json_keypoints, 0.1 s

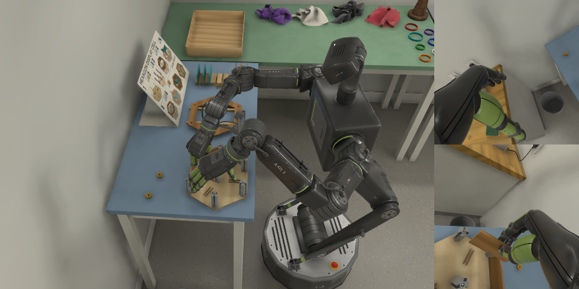R 554 84 1054, 3 -3 -100, 68 73 -1, 2, tips 16 39 125, 24 55 126, 6 55 126, -10 43 56, -22 42 51. L 523 342 1286, -1 0 -100, -100 0 1, 96, tips 15 12 123, 21 -106 124, 4 -106 125, -13 -107 122, -28 -104 102. Base. Camera 549 1027 2207, -4 -67 -75, -100 9 -3
{"right": {"points": [551.0, 87.8, 1174.3, 547.0, 75.8, 1054.5, 561.8, 91.6, 1054.4], "thumb": [15.6, 38.5, 124.8], "index": [24.0, 55.0, 126.2], "middle": [6.5, 55.5, 125.5], "ring": [-10.2, 42.9, 56.0], "little": [-22.2, 42.0, 50.9]}, "left": {"points": [524.9, 342.1, 1406.0, 465.4, 342.3, 1286.8, 581.3, 342.2, 1285.3], "thumb": [15.1, 12.0, 123.1], "index": [21.1, -105.7, 124.2], "middle": [4.0, -106.2, 125.3], "ring": [-12.5, -106.9, 121.5], "little": [-28.1, -104.4, 102.2]}, "base": [0.0, 0.0, 0.000]}

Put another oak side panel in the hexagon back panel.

{"right": {"points": [557.3, 113.2, 1163.9, 555.2, 102.1, 1044.0, 568.3, 117.2, 1044.0], "thumb": [16.3, 48.9, 121.5], "index": [22.6, 49.1, 124.3], "middle": [6.1, 50.7, 123.5], "ring": [-10.3, 43.1, 56.0], "little": [-21.6, 41.6, 50.8]}, "left": {"points": [525.0, 341.5, 1406.2, 465.4, 341.7, 1287.0, 581.4, 341.6, 1285.4]}}
